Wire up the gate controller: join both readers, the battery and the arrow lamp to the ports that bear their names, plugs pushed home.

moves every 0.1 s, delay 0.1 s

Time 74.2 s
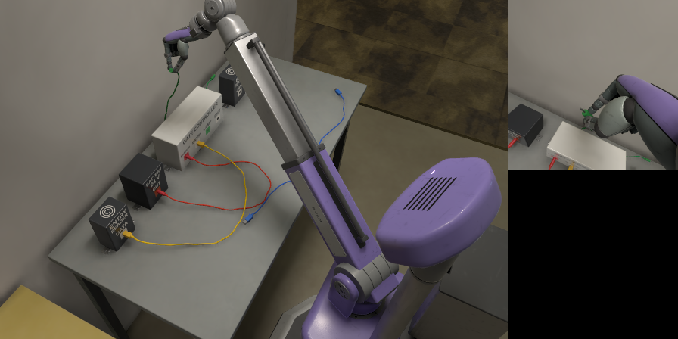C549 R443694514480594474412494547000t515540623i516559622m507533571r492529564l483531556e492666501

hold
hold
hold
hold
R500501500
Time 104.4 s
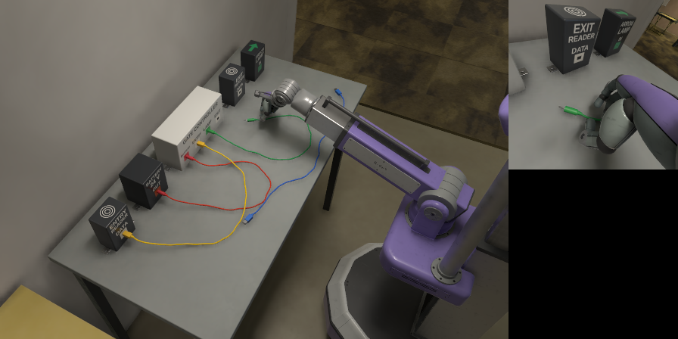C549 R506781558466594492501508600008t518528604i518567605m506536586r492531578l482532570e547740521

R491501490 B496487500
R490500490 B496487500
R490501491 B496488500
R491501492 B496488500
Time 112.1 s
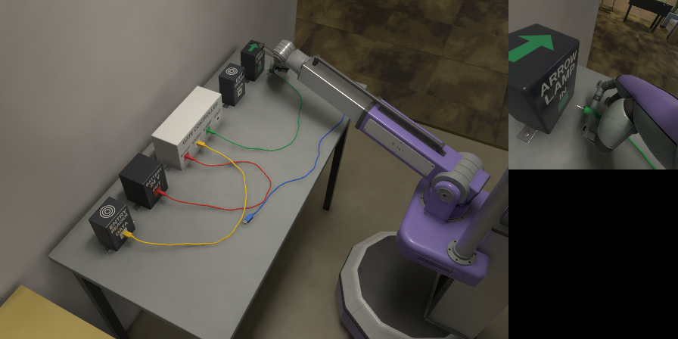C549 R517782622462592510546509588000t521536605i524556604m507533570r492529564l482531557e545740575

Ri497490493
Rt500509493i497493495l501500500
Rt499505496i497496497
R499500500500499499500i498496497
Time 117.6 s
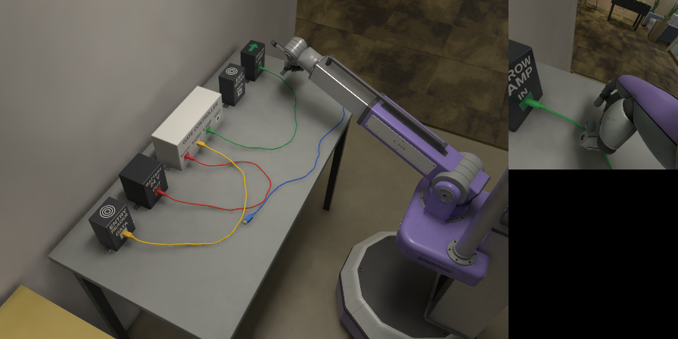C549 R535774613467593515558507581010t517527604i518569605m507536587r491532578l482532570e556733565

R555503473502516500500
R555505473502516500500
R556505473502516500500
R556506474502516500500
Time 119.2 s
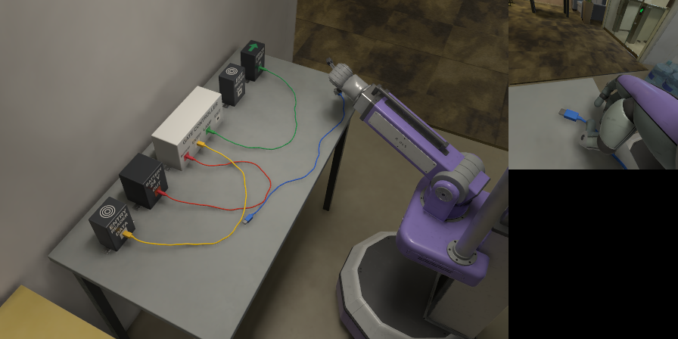C549 R588780591481591538592503540010t517527604i518569605m507536587r491532578l482532570e591743541

R497508509500498500500
R494515515500497501500
R492518518500496501500
R494519516
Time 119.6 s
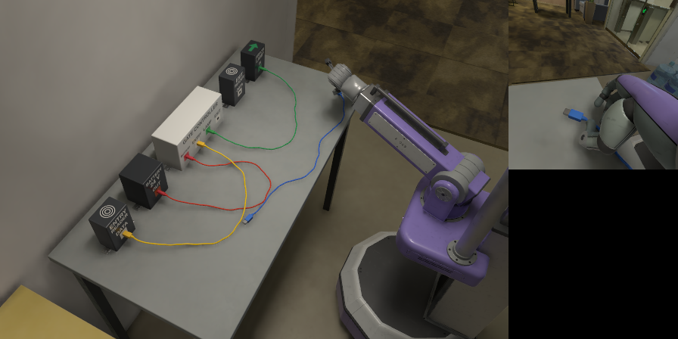C549 R587783594480591537591503542010t517527604i518569605m507536587r491532578l482532570e590745544

R496518512500498500500t500502500i500498500
R498514507t500505500i500495500
R499509503
Ri501495499
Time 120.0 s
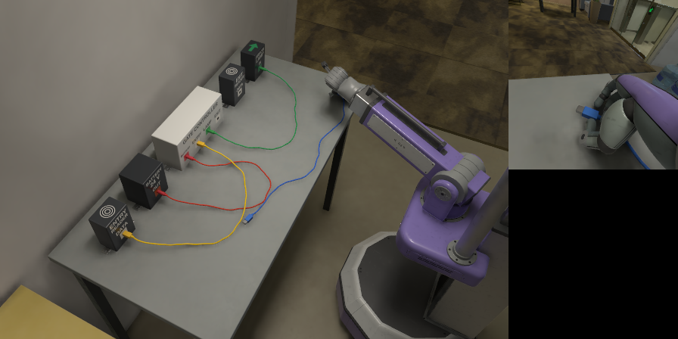C549 R585790599478591536589503545007t517529604i518567605m507536587r491532578l482532570e589751548

R500502500i501495499
Rt500501500i501495499
Rt500502500i500495499
Rt500503500i500499500
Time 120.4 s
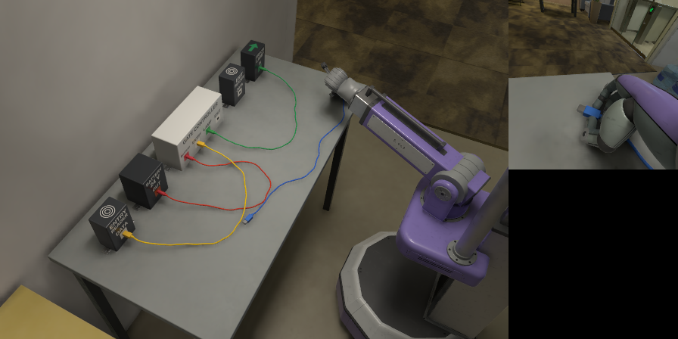C549 R585791599478590537589504545001t517532604i519561604m507536587r491532578l482532570e589751548

Rt501505498i501495497m500500498r500499498l501500499
Rt502511494i503488493m500498496r500499496l501499496
Rt502515490i504483488m500498496
Rt502515491m500498496r500499496l501499496
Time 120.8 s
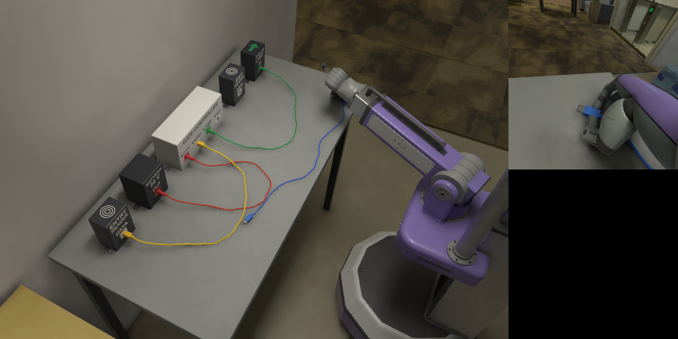C549 R585791599478590537589504545000t518534604i520559604m507536585r491531577l482532569e589751548

Rt502518490i500484489m500498496r500499496l502500496
Rm500498496r500499496l502500496
R500499500t502518489m500499496r500499496l501500496
R500496500m500499496r500499496l500499496
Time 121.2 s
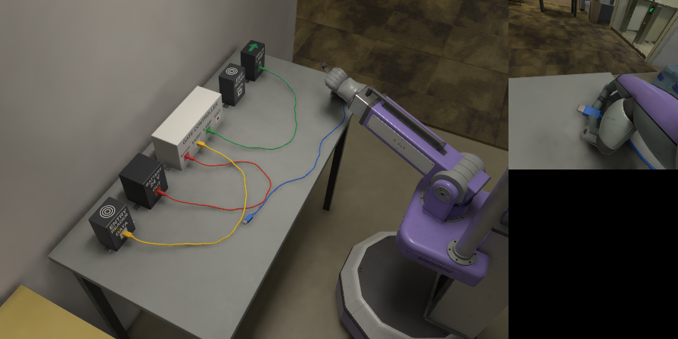C549 R585791599478590537589504545000t518535604i519558603m507533580r492530573l484531563e589751548

R497490498500499500500m500499496r500499496l500499496
R491483496500498501500m500499496r500499496l500500497
R480477493499495501500m500499496r500499496
R468474489499493502500m500500497r500500496l500501499
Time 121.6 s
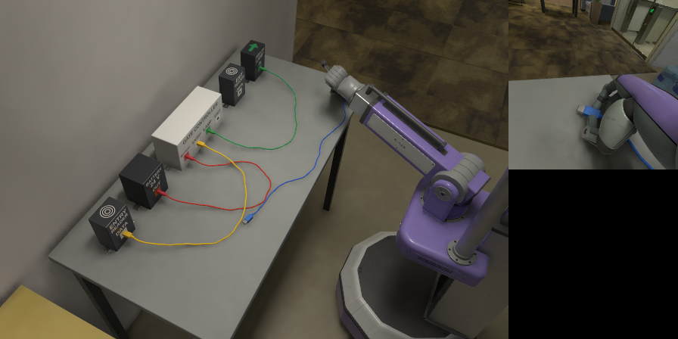C549 R583787599477590536589504546000t517535605i520558604m507532575r492529568l483530558e588748547

R459474486499491502500
R453477484499490502500t503517488m500501498r500500497
R451480485499489502500
R449483485499488502500
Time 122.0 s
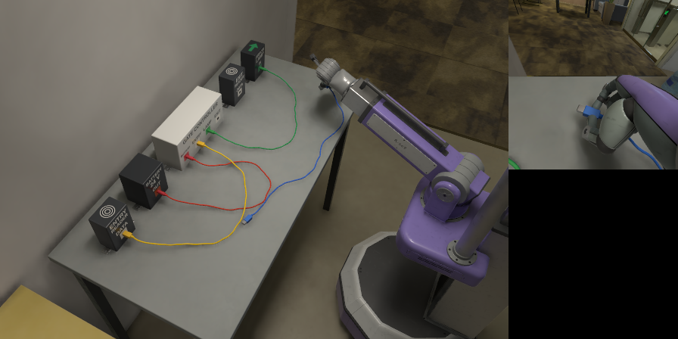C549 R568776593472590532583506555000t517535605i520558604m507532572r492529565l483531557e579739544

R448487487499488502500
R446492488498488502500
R446496489498488502500
R445499490499488502500
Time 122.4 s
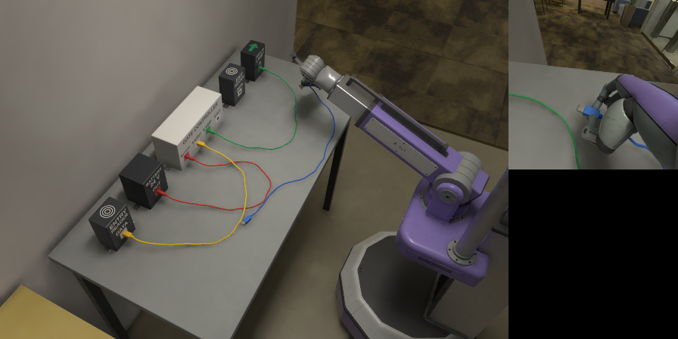C549 R547771588466590525573509568000t518535605i520558604m507532571r492528565l483531557e566733540

R444504491499488502500
R445509493499488502500
R446514495499488501500
R446517497500488501500
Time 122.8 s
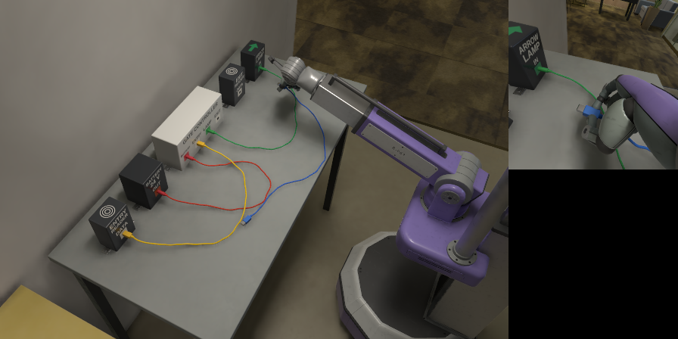C549 R525771584461590518561511578000t518535605i520558604m507532571r492528565l483531557e551733539

R448520498500489501500
R452520500500491501500
R461518501500493501500
R473513503500495501500
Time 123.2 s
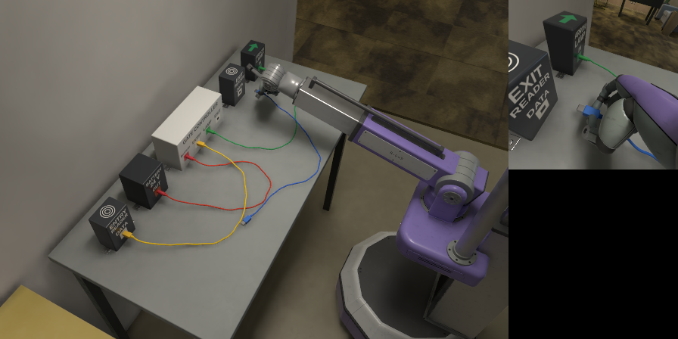C549 R504778582458590512549512586000t518535605i520558604m507532571r492528565l483531557e536738539

R487507503
R495503502
hold
Rt502518487i503484490m500500499r500501498
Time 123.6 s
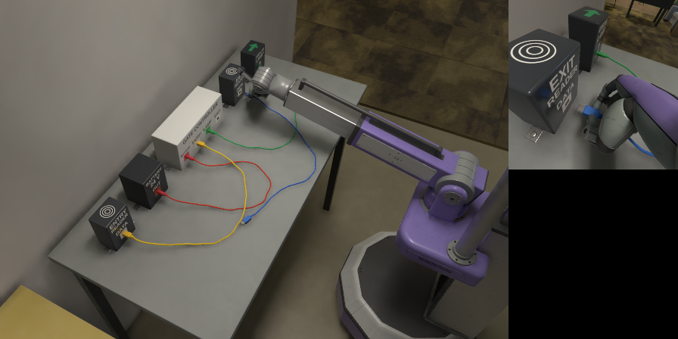C549 R496782583457590510545512588000t518535605i520558604m507532571r492528565l483531557e529741541

hold
hold
R496501504
R491501507500501500500
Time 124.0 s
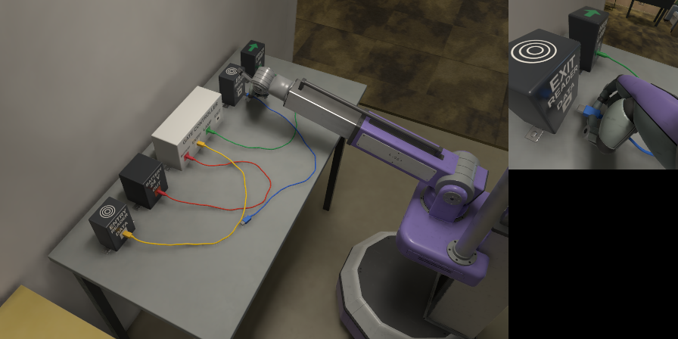C549 R496782583457590510545512588000t517535605i519559604m507532570r492529564l483531556e530741541

R488501508
R490500506
R492500505
R494501504
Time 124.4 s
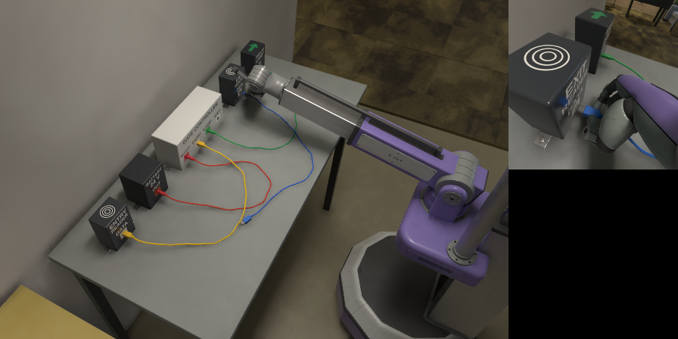C549 R491782586457590510546512588000t517535605i519559604m507532570r492529564l483531556e524740544

R496501502
hold
hold
R498501502
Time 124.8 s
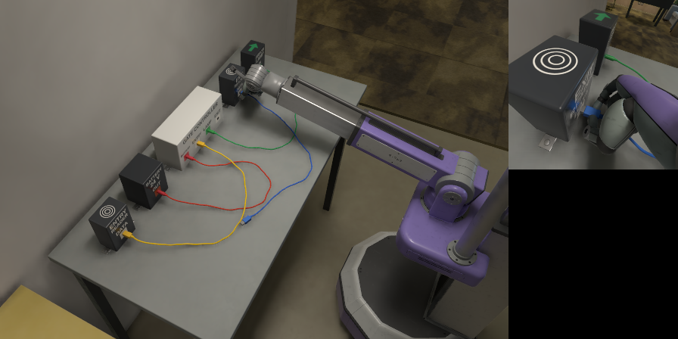C549 R490782587457590510546512588000t517535604i519559604m507532570r492529564l483531556e524740544

R495502503t504520484i505481486
R494502503t504521483
R493502503i505480485
R492502504i505480486
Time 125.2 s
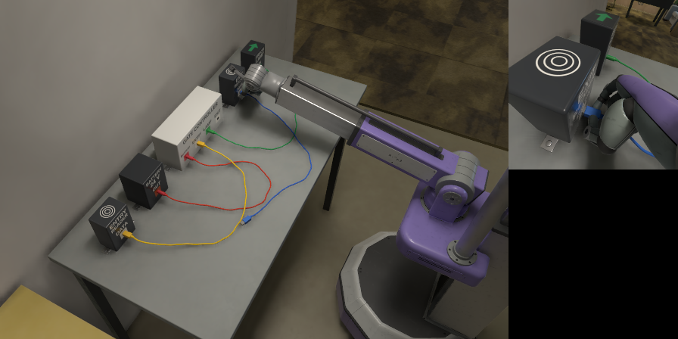C549 R489782587457590510546512588000t516536604i519559604m507532570r492529564l483531556e523740545

R492503504
Rt505520485i505479483
R494503503
hold
hold
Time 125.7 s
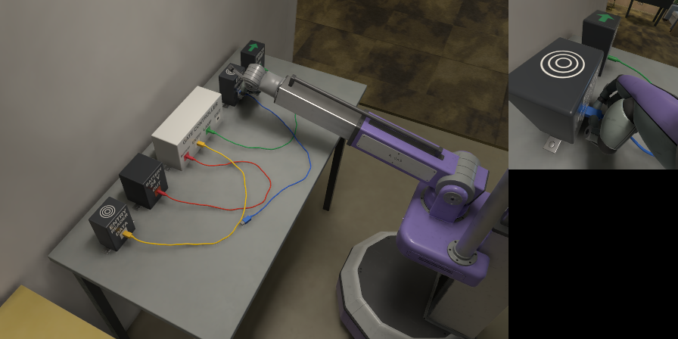C549 R488782587457590511547512588000t515536604i519559604m507532570r492529564l483531556e522741545

R500501500
R505501498
R505500498
hold
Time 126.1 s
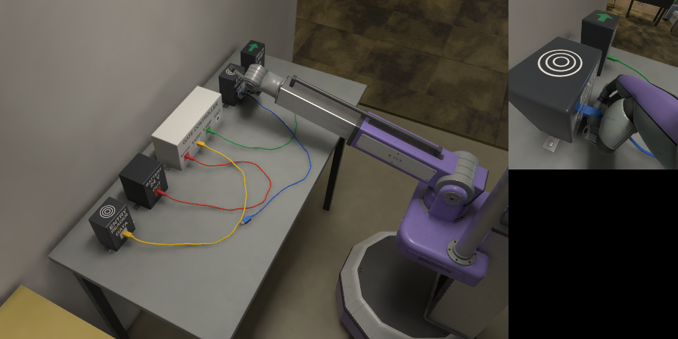C549 R489782587457590510546512588000t518535605i519559604m507532570r492529564l483531556e523741544

hold
R502500500t501512493i502489493r500500499
R501500501t501500500i500501500r500499500l499500500
Rt500499500r499500500l500500499
Rr500501500l501500500
